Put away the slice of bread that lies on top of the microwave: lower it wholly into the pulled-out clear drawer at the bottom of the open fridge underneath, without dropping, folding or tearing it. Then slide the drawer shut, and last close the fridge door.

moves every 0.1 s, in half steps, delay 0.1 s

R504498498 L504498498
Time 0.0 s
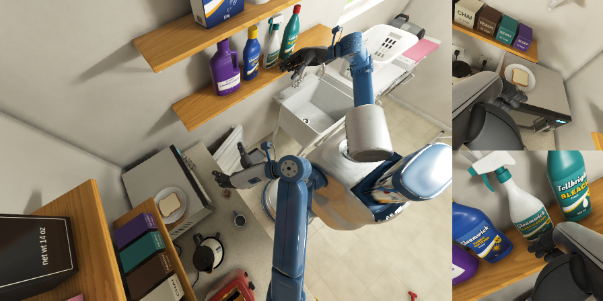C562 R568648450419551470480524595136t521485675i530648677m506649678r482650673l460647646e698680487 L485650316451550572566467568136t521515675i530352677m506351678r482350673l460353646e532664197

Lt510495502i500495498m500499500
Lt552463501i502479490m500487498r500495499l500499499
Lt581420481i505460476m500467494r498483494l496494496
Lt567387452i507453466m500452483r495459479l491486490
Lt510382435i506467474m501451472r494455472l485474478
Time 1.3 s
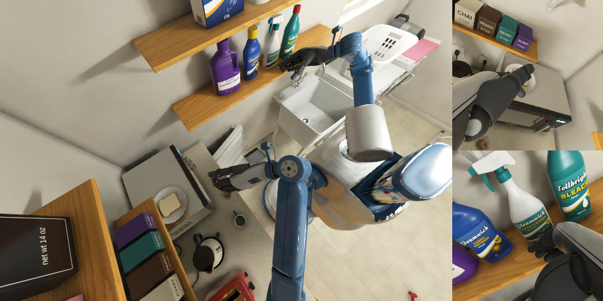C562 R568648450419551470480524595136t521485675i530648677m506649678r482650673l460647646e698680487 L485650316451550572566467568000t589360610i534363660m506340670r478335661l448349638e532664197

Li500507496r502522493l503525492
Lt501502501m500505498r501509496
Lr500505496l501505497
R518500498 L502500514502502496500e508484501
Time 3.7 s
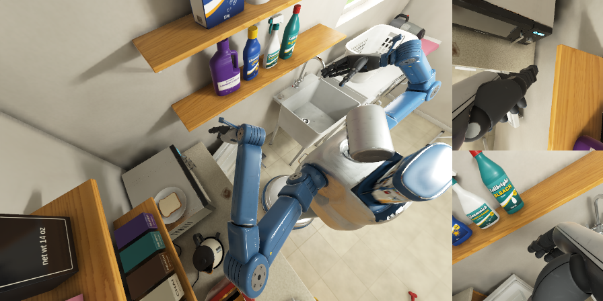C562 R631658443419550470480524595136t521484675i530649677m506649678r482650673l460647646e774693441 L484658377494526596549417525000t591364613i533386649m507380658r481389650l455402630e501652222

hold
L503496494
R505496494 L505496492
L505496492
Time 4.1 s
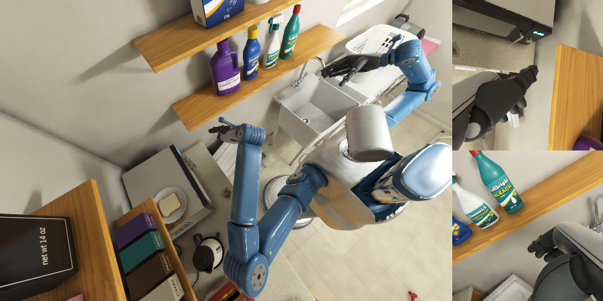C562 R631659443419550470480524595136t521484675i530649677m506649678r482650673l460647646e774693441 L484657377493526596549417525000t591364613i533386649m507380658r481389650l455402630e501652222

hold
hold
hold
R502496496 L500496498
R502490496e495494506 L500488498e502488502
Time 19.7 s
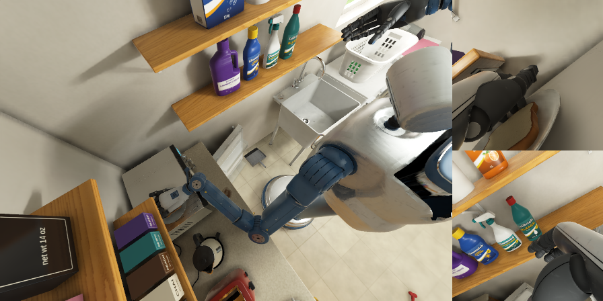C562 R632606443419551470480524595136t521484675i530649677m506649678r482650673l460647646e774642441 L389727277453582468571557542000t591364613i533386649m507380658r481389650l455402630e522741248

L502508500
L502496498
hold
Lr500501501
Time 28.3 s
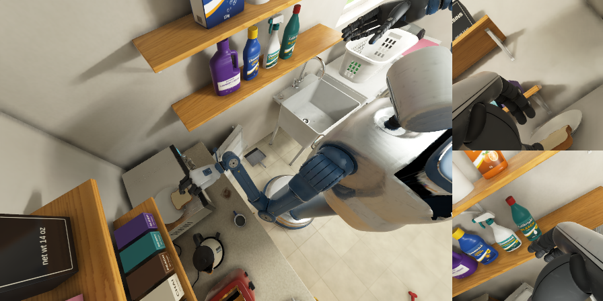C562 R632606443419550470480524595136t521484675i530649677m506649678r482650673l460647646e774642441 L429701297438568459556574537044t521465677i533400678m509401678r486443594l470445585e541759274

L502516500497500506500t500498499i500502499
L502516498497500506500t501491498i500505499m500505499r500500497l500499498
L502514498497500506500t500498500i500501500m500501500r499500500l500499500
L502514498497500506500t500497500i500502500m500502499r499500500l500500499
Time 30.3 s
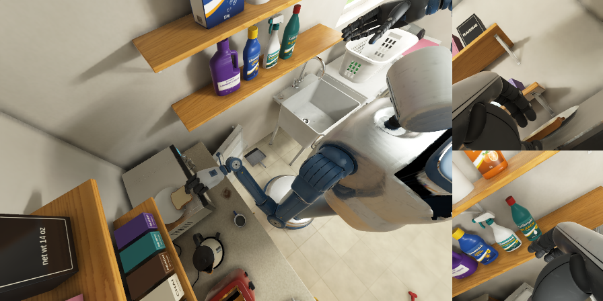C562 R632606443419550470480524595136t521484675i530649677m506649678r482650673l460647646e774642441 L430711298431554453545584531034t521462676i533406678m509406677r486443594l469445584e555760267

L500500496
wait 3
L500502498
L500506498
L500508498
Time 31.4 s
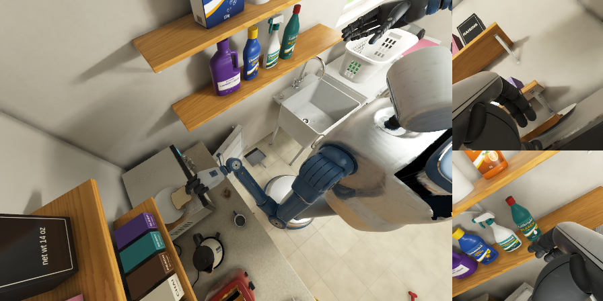C562 R632606443419550470480524595136t521484675i530649677m506649678r482650673l460647646e774642441 L430713298431554452544584531034t521461676i533406678m509406677r486443594l469445584e556760267

L500496498e496500502
Lt500504501e495502506
L498496496
hold
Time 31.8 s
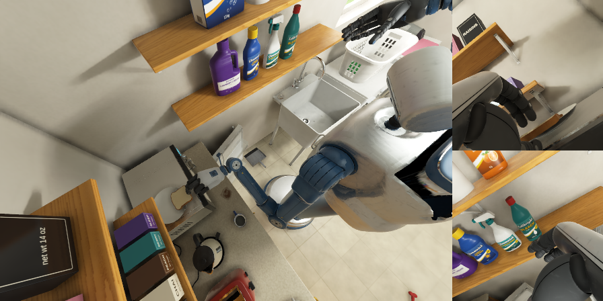C562 R632606443419550470480524595136t521484675i530649677m506649678r482650673l460647646e774642441 L430713299431554452545584531034t521461676i533406678m509406677r486443594l469445584e556760267

hold
hold
L493500491
L485498486
L481498486
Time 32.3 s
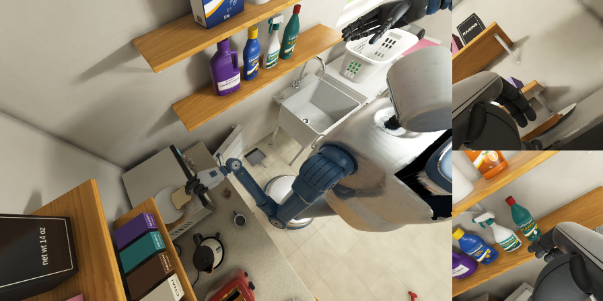C562 R632606443419550470480524595136t521484675i530649677m506649678r482650673l460647646e774642441 L429713298431554452544584531034t521461676i533406678m509406677r486443594l469445584e556760266

L481500486
L482500484
L484500484
L483500486
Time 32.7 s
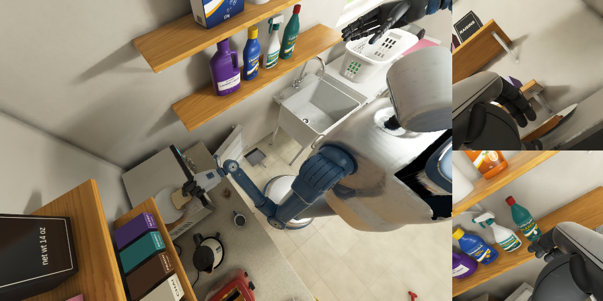C562 R632606443419550470480524595136t521484675i530649677m506649678r482650673l460647646e774642441 L425713295431554452545584531034t521461676i533406678m509406677r486443594l469445584e554760266

L483500486t500502500
L484500484
L485498486t500502501e489494487
L491500491500502500500t500502501e491494487
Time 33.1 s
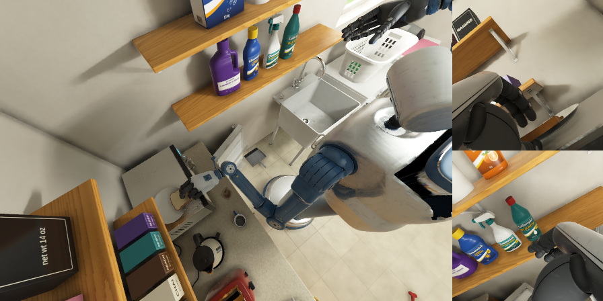C562 R632606443419550470480524595136t521484675i530649677m506649678r482650673l460647646e774642441 L422713293431554452545584531034t521461676i533406678m509406677r486443594l469445584e552759265

Le497498494
hold
hold
L500498498t500499500m500501500
L500496498t500495500i500503501m500504501
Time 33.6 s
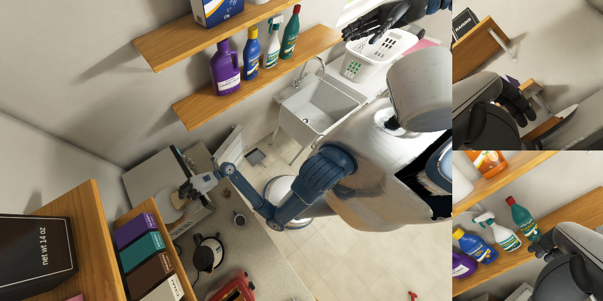C562 R632606443419550470480524595136t521484675i530649677m506649678r482650673l460647646e773642441 L421713292431555453545584531034t522461677i533406678m509406677r486443594l469445584e551759263

L500494498t500494500
L502494498t500495500i500504500m500505500
L502494498t500495500i500506500m500506500
L502494498t500495500i500506500m500506500
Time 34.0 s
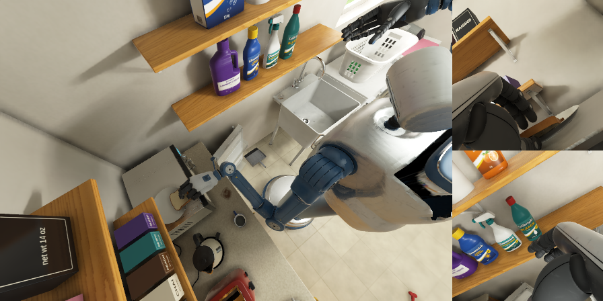C562 R632606443419550470480524595136t521484675i530649677m506649678r482650673l460647646e773642441 L421712292431555453545584531023t522455677i533410678m509412678r486443594l469445584e551759263

L500492496t500495500i500506500m500506500
L500492496t500495500i500506500m500506500
L502494498t499495500i500506500m500506500
L502494498t499494500i500506500m500506500
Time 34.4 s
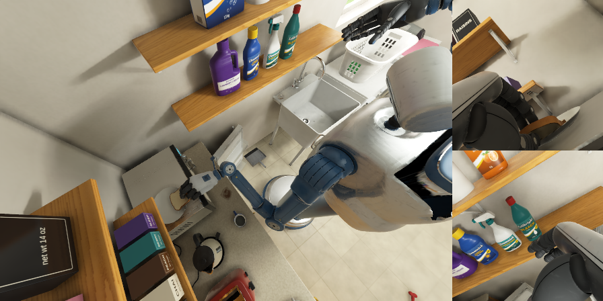C562 R632606443419550470480524595136t521484675i530649677m506649678r482650673l460647646e773642441 L421711292431555453545584531009t522449677i533418679m509419679r486443594l469445584e551758264

L502494498t500494499i500507499m500506499
L500494498t500493499i500507499m500507499
L500494498t500493499i500507499m500507499
L502494498t500498499i500506499m500506499
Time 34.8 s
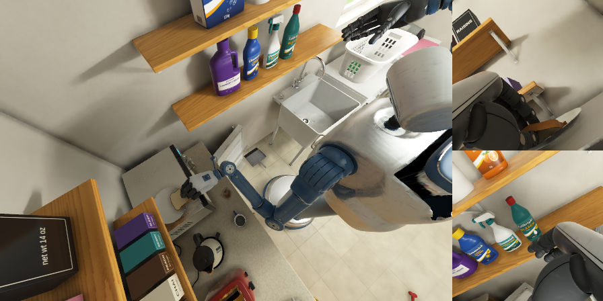C562 R632606443419550470480524595136t521484675i530649677m506649678r482650673l460647646e773642441 L421710292431554453545584531000t521446678i534424679m509425679r486443594l469445584e550759264

L502494498t500495498i499503499m500503498
L502494498t501490497i499504498m499505497r500499497l501499498
Li499503499r500500496l501499496
Lr500500496
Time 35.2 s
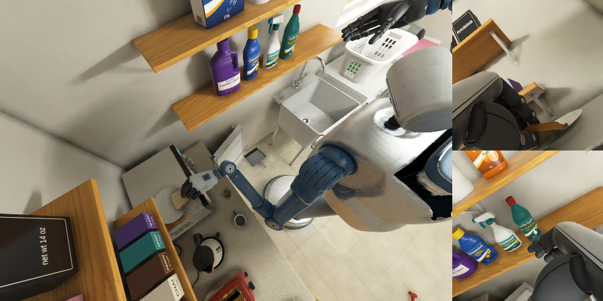C562 R632606443419550470480524595136t521484675i530649677m506649678r482650673l460647646e773642441 L422709293431554453545584531000t521446677i534427678m509427678r486443592l470444583e550759264

Lr500500496l501499496
Lr500500496l500499497
L500496498r500499496l500499497
L498478496503500494500t500492498m500504498
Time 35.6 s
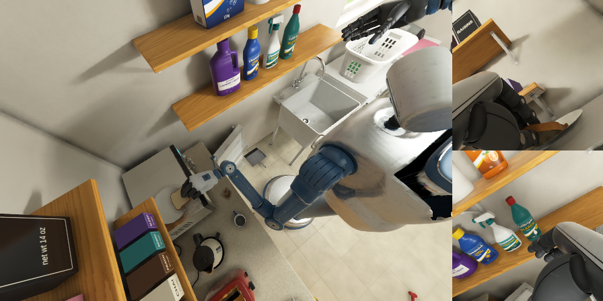C562 R632606443419550470480524595136t521484675i530649677m506649678r482650673l460647646e773642441 L422709293431554453545584531000t522445677i534426679m509427678r486443587l470443578e550759264

L496460496507500489500r499498498e455494523
L495446493510500485500e438490531
L494444495510500485500e432488537
L495444493510500485500e427486540
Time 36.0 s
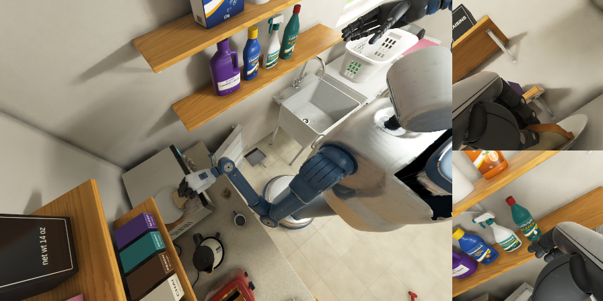C562 R632606443419550470480524595136t521484675i530649677m506649678r482650673l460647646e774642441 L421701292435562456552578535000t521445677i534426679m509427679r486441585l469443577e542757268

L495442493512500485500e423480542
L496440496512500485500e419474545
L500438500510500483500e414468549
L509440513510500483500r500500501e409464556
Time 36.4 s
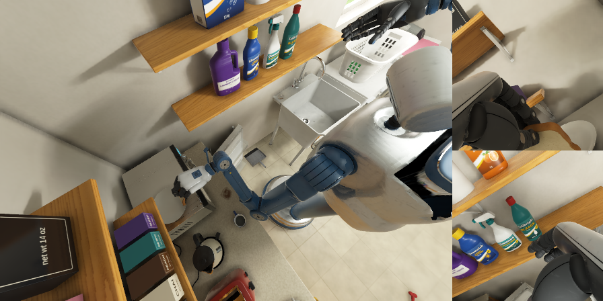C562 R632606443419550470480524595136t521484675i530649677m506649678r482650673l460647646e774641441 L420690292443572461560569540000t521445677i534426679m509427679r486441585l469443577e527754276

L519444528510500483500e416462569
L535468552507502487500e460488604
L548494572503504494500e516516631
L559516583498504500500e549532604
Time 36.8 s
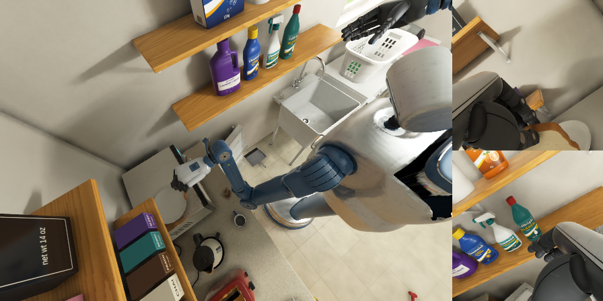C562 R631606443419551470480524595136t521484675i530649677m506649678r482650673l460647646e774641441 L425682300450580467567560544000t521445677i534426679m509427679r486441585l469443577e512748291

L563526585496504502500e554530554
L562536581494504501500e554528524
L558542577496506502500e557528514
L557554571496508500500e566530505
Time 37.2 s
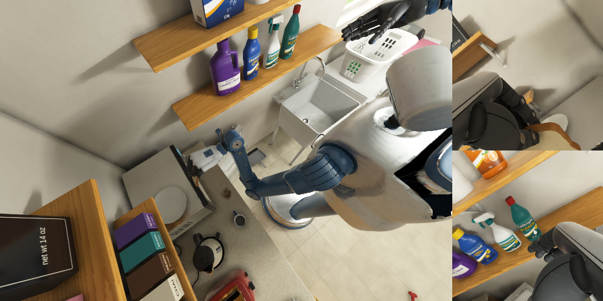C562 R632606443419550470480524595136t521484675i530649677m506649678r482650673l460647646e774642441 L438687318448578465567563539000t521445677i534426679m509427679r486441585l469443577e522754306

L555564564496508498500e575530494
L554578554496510498500e585532477
L552586544498512498500e576528450
L549592533498512496500e572522433
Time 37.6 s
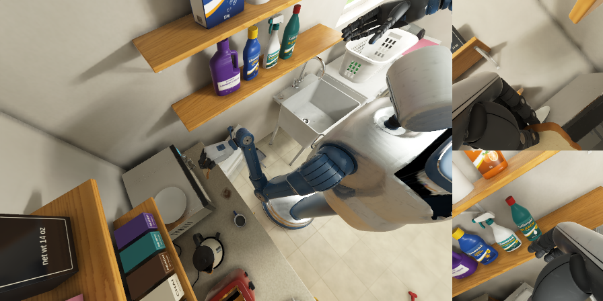C562 R632606443419551470480524595136t521484675i530649677m506649678r482650673l460647646e774641441 L449701332445577466569564533000t522445677i534426679m509427679r486441585l469443577e538760304

L545594527498512496500e577516436
L544598525499512494500e585514441
L546598523499512494500e583510443
L550594524501514494500e571502435
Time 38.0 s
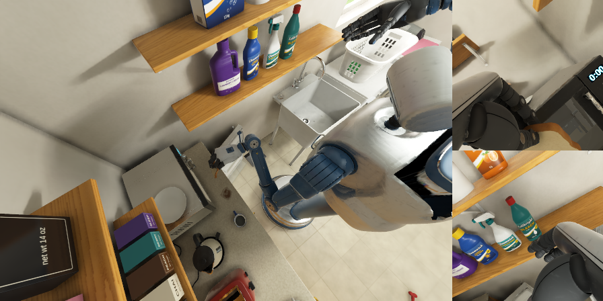C562 R632606443419550470480524595136t521484675i530649677m506649678r482650673l460647646e774642441 L459720339444577469573563526000t522445677i534426679m509427679r486441585l469443577e554764290

L552592522503516492500e538492414
L555592516503516490500e530486409
L555590510503518488500e545484420
L560588507505520487500e560484428
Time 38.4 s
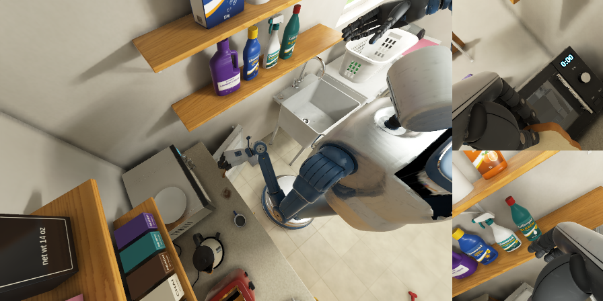C562 R632606443419550470480524595136t521484675i530649677m506649678r482650673l460647646e774642441 L470740344445580476578560518000t522445677i534426678m509427679r486441585l469443577e565763273

L562586507507520487500e558480428
L560582507507520487500e552476429
L558578506507520489500e546472433
L550568503505516490500e535474441
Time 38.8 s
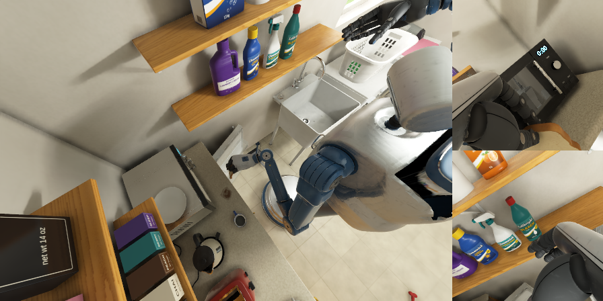C562 R632606443419550470480524595136t521484675i530649677m506649678r482650673l460647646e773642441 L483758346449585487585553509000t522445677i534426678m509427679r486441585l469443577e577759258

L540558502505514490500
L528542503505510492500
L520528500503508494500
L510514499
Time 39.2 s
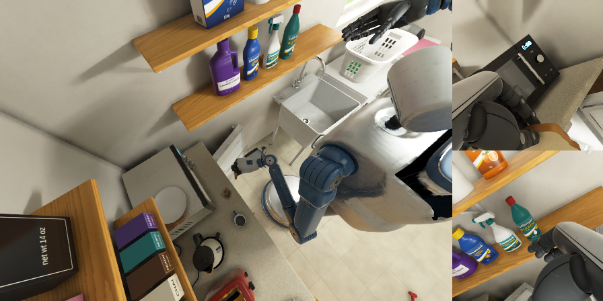C562 R632606443419550470480524595136t521484675i530649677m506649678r482650673l460647646e773642441 L491769348452588494588548503000t522445677i534426678m509427679r486441585l469443577e583754248

hold
L500500498
hold
hold
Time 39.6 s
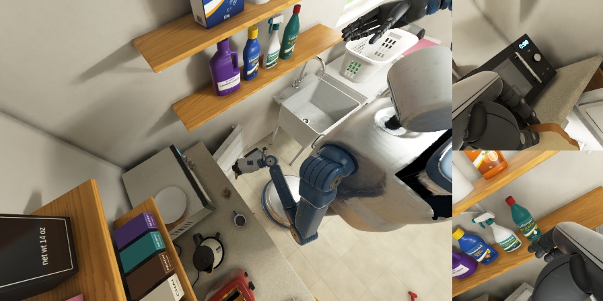C562 R632606443419550470480524595136t521484675i530649677m506649678r482650673l460647646e773642441 L492770348453588494588547501000t522445677i534426678m509427679r486441585l469443577e584753246

hold
hold
hold
hold
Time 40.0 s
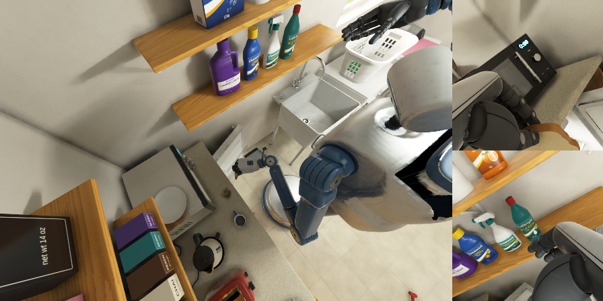C562 R632606443419550470480524595136t521484675i530649677m506649678r482650673l460647646e773642441 L492770348453588494588547501000t522445677i534426678m509427679r486441585l469443577e584753246

R498504496e500506500 L498504498e496506500
R498514496e500516500 L498514498e496516500
R498524496e500528500 L500526496e498528500
R500532496e500536500 L500534496e500536500
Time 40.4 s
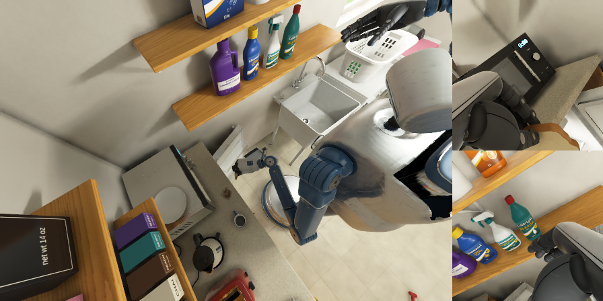C562 R632609443419550470480524595136t521484675i530649677m506649678r482650673l460647646e773643441 L492773348453588494588547501000t522445677i534426678m509427679r486441585l469443577e584755246

R500540496e502540496 L500540498e500540500
R501546494e509540487 L500548498e502540500
R499550494e510540485 L500550498e504540500
R498544496e507540491 L498544496e502540500
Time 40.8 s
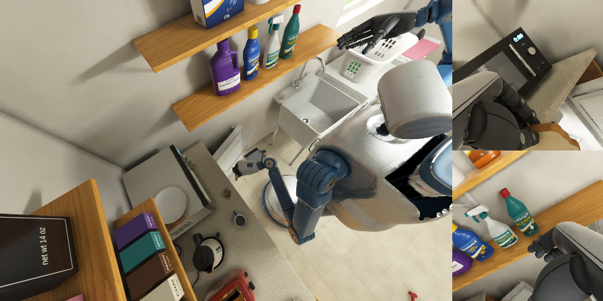C562 R632618443419550470480524595136t521484675i530649677m506649678r482650673l460647646e774651440 L492782348453588494588547501000t522445677i534426678m509427679r486441585l469443577e584762246

R500538496e502540496 L498540496e500542500
R500538496e500542502 L500540498e500544500
R498540496e500544502 L500542498e500544502
R498538496e498542504 L500538498e500544502
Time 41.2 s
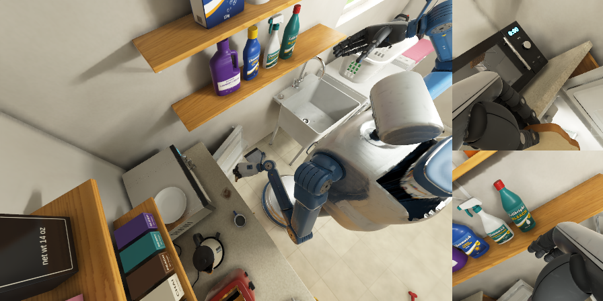C562 R632627443419550470480524595136t521484675i530649677m506649678r482650673l460647646e775659439 L492791348453588494588547501000t522445677i534426678m509427679r486441585l469443577e584771246

R498540496e500542500 L500540498e500544500
R498540496e500542502 L500540498e500544500
R498542496e500544498 L498542498e500542500
R500538496e500542498 L498540498e500542500
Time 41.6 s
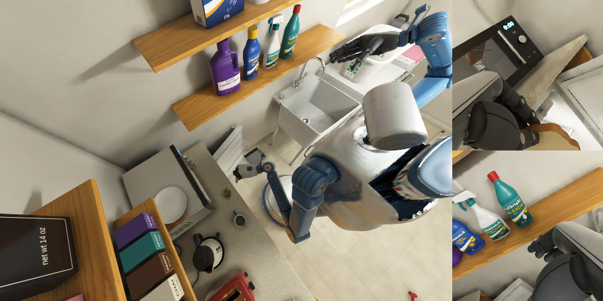C562 R632636443419550470480524595136t521484675i530649677m506649678r482650673l460647646e775668439 L492800348453588494588547501000t522445677i534426678m509427679r486441585l469443577e584780246

R500538496e500540500 L500540498e500542500
R500536496e498542504 L500538496e500542500
R498540496e500542500 L500540496e500542500
R498540496e500542500 L498540498e500544500
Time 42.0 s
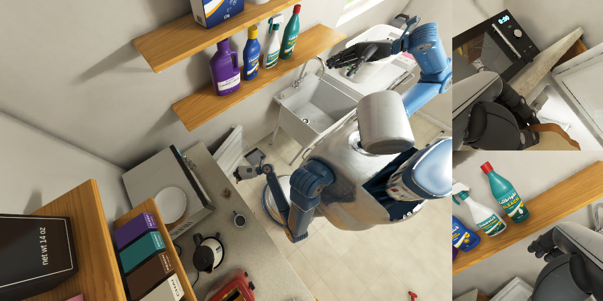C562 R632644443419550470480524595136t521484675i530649677m506649678r482650673l460647646e775677439 L492809348453588494588547501000t522445677i534426678m509427679r486441585l469443577e584789246

R499540494e500542500 L500542498e500544502
R500540496e500542500 L500542498e500544502
R498540496e500544500 L500542498e500544500
R498538496e498544502 L498540498e500544502
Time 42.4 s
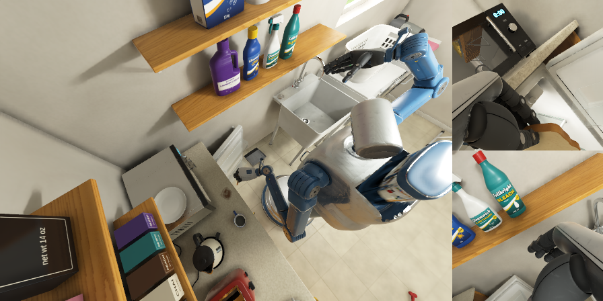C562 R632654443419550470480524595136t521484675i530649677m506649678r482650673l460647646e775686439 L492818348453588494588547501000t522445677i534426678m509427679r486441585l469443577e584798246

R498540496e500542502 L498540498e500544502
R500540496e500544500 L500540498e500544500
R500540496e500544500 L500542498e500544500
R500540496e500544500 L500542498e500544500
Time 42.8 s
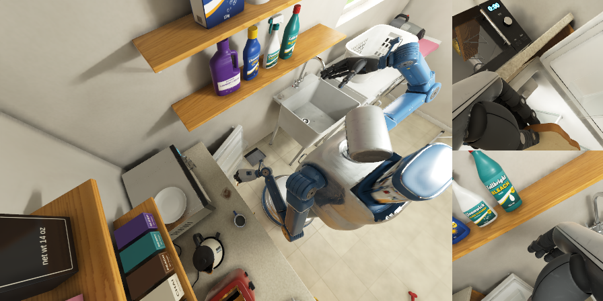C562 R632662443419550470480524595136t521484675i530649677m506649678r482650673l460647646e775695439 L492826348453588494588547501000t522445677i534426678m509427679r486441585l469443577e584807246

R498540496e498542502 L500540498e500544502
R498534496e493542509 L500534498e498544502
R498526496e488540517 L498526498e498540502
R500516496e493526511 L498518498e498528502
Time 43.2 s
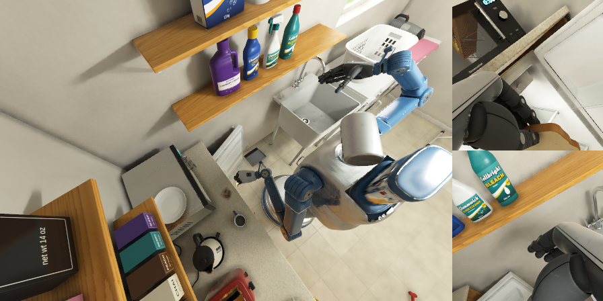C562 R632671443419550470480524595136t521484675i530649677m506649678r482650673l460647646e774704440 L492835348453588494588547501000t522445677i534426678m509427679r486441585l469443577e584816246

hold
R498502496 L500502498
hold
hold
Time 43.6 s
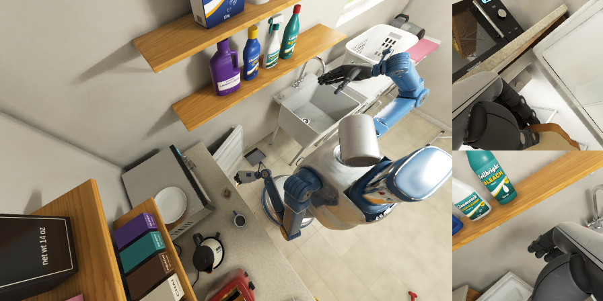C562 R632672443419550470480524595136t521484675i530649677m506649678r482650673l460647646e773707441 L492836348453588494588547501000t522445677i534426678m509427679r486441585l469443577e584819246

hold
hold
hold
hold
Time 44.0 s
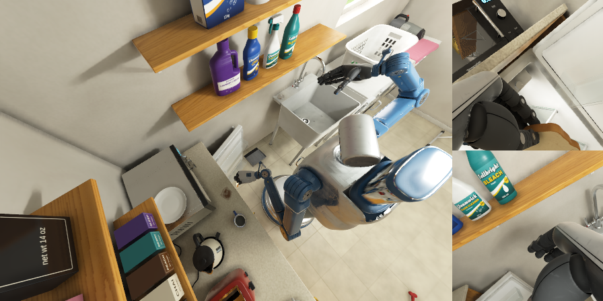C562 R632672443419550470480524595136t521484675i530649677m506649678r482650673l460647646e773707441 L492836348453588494588547501000t522445677i534426678m509427679r486441585l469443577e584819246

R500500496e500504500 L500502498
R500508496e500512500 L500510498e500512500
R498518496e500522500 L500520498e500522500
R498528496e500530500 L500530498e500530500
